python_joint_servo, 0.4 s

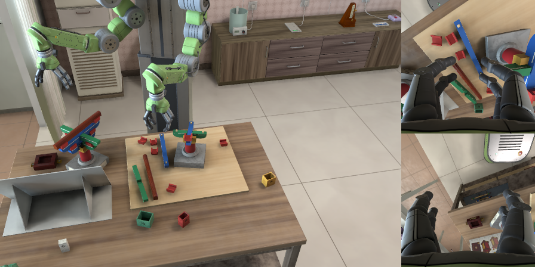R joints 48 -40 85 73 106 163 -31, 300 -437 1016, 0 0 -100, 0 100 0, 126, tips 18 -74 147, 18 74 147, -18 74 147, -18 -74 147. L joints -15 -11 44 84 110 159 27, 449 100 946, 0 0 -100, 14 99 0, 46, tips 19 31 147, 18 -31 147, -18 -31 146, -18 31 146. Torso joints 792. Base. Camera 1654 458 1937, -76 -11 -64, -15 99 0
right.servo_j([0.830, -0.696, 1.487, 1.265, 1.857, 2.848, -0.543])
right.gripper.move(0.126)
right.move_thumb(0.018, -0.074, 0.147)
right.move_index(0.018, 0.074, 0.147)
right.move_middle(-0.018, 0.074, 0.147)
right.move_ring(-0.018, -0.074, 0.147)
left.servo_j([-0.260, -0.183, 0.762, 1.462, 1.917, 2.780, 0.471])
left.gripper.move(0.046)
left.move_thumb(0.019, 0.031, 0.147)
left.move_index(0.018, -0.031, 0.147)
left.move_middle(-0.018, -0.031, 0.146)
left.move_ring(-0.018, 0.031, 0.146)
torso.move(0.792)
base.move(0.000, 0.000, 0.000)

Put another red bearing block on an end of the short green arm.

left.servo_j([-0.455, -0.117, 0.420, 1.632, 2.147, 2.509, 0.815])
left.move_index(0.018, -0.031, 0.146)
